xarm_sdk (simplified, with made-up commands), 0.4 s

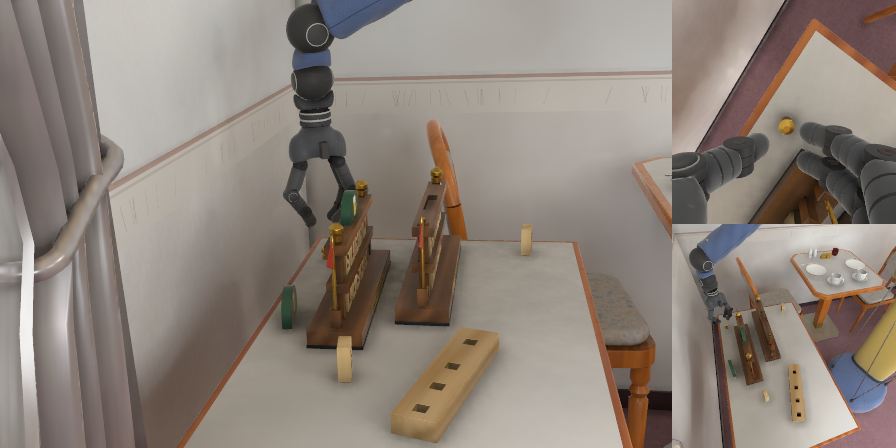R 840 -671 91, -2 -1 -100, -98 -21 2, 27, tips 0 -25 177, 15 24 178, -15 24 178. Base. Camera 979 854 541, -10 -95 -29, -99 12 -5
arm.set_servo_cartesian([840.0, -670.6, 91.4, 178.6, -0.4, -77.8])
arm.set_gripper_position(150)
arm.move_thumb(0.0, -25.4, 176.6)
arm.move_index(15.2, 24.0, 178.2)
arm.move_middle(-15.2, 23.8, 177.6)
base.move(0.0, 0.0, 0.0)

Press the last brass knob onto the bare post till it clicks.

arm.set_servo_cartesian([838.0, -670.0, 66.4, 178.6, -0.4, -77.9])
arm.set_gripper_position(149)
arm.move_thumb(0.0, -25.3, 176.0)
arm.move_index(15.2, 23.9, 178.2)
arm.move_middle(-15.2, 24.2, 177.7)
